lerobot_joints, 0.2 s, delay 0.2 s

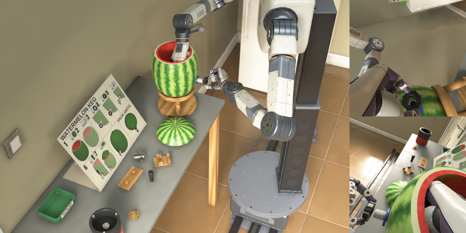R joints 47 27 -64 104 69 -68 6, 427 31 232, -31 7 -95, 43 90 -8, 0, tips 6 37 123, 18 51 125, 6 45 63, -10 43 56, -21 42 51. L joints 3 57 -61 127 -53 -4 13, 345 58 199, 83 -37 -42, 34 93 -14, 19, tips 15 -23 124, 15 -69 125, 6 -45 63, -10 -42 56, -22 -41 51. Torso joints 921. Base. Camera 324 1679 1593, 8 -71 -70, -100 -6 -5
{"right_j1.pos": 47.4, "right_j2.pos": 26.8, "right_j3.pos": -63.5, "right_j4.pos": 104.4, "right_j5.pos": 69.5, "right_j6.pos": -68.2, "right_j7.pos": 5.9, "right_grip.pos": 0, "right_thumb_x.pos": 6.0, "right_thumb_y.pos": 37.1, "right_thumb_z.pos": 123.3, "right_index_x.pos": 17.6, "right_index_y.pos": 50.9, "right_index_z.pos": 125.3, "right_middle_x.pos": 6.3, "right_middle_y.pos": 44.9, "right_middle_z.pos": 62.5, "right_ring_x.pos": -9.8, "right_ring_y.pos": 43.0, "right_ring_z.pos": 55.9, "right_little_x.pos": -21.4, "right_little_y.pos": 42.1, "right_little_z.pos": 51.2, "left_j1.pos": 2.8, "left_j2.pos": 57.2, "left_j3.pos": -60.8, "left_j4.pos": 127.2, "left_j5.pos": -52.5, "left_j6.pos": -4.0, "left_j7.pos": 13.4, "left_grip.pos": 20, "left_thumb_x.pos": 15.1, "left_thumb_y.pos": -23.3, "left_thumb_z.pos": 124.3, "left_index_x.pos": 15.2, "left_index_y.pos": -69.3, "left_index_z.pos": 125.2, "left_middle_x.pos": 6.2, "left_middle_y.pos": -45.1, "left_middle_z.pos": 62.9, "left_ring_x.pos": -10.4, "left_ring_y.pos": -42.0, "left_ring_z.pos": 56.1, "left_little_x.pos": -21.7, "left_little_y.pos": -41.3, "left_little_z.pos": 51.1, "t1.pos": 920.7, "forward.pos": 0.0, "left.pos": 0.0, "turn_left.pos": 0.0}

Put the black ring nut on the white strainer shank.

{"right_j1.pos": 47.4, "right_j2.pos": 26.8, "right_j3.pos": -63.6, "right_j4.pos": 104.5, "right_j5.pos": 69.3, "right_j6.pos": -68.2, "right_j7.pos": 5.8, "right_grip.pos": 0, "right_thumb_x.pos": 10.2, "right_thumb_y.pos": 54.8, "right_thumb_z.pos": 116.8, "right_index_x.pos": 19.5, "right_index_y.pos": 35.8, "right_index_z.pos": 118.9, "right_middle_x.pos": 6.2, "right_middle_y.pos": 44.4, "right_middle_z.pos": 62.8, "right_ring_x.pos": -10.3, "right_ring_y.pos": 42.5, "right_ring_z.pos": 55.7, "right_little_x.pos": -21.0, "right_little_y.pos": 42.1, "right_little_z.pos": 51.4, "left_j1.pos": 4.1, "left_j2.pos": 57.1, "left_j3.pos": -61.7, "left_j4.pos": 126.9, "left_j5.pos": -52.0, "left_j6.pos": -4.1, "left_j7.pos": 13.4, "left_grip.pos": 4, "left_thumb_x.pos": 18.1, "left_thumb_y.pos": -40.2, "left_thumb_z.pos": 120.3, "left_index_x.pos": 17.4, "left_index_y.pos": -53.2, "left_index_z.pos": 121.0, "left_middle_x.pos": 6.2, "left_middle_y.pos": -44.4, "left_middle_z.pos": 62.5, "left_ring_x.pos": -10.7, "left_ring_y.pos": -42.3, "left_ring_z.pos": 55.8, "left_little_x.pos": -21.5, "left_little_y.pos": -41.7, "left_little_z.pos": 51.1, "t1.pos": 920.7, "forward.pos": 0.1, "left.pos": 0.1, "turn_left.pos": 0.0}
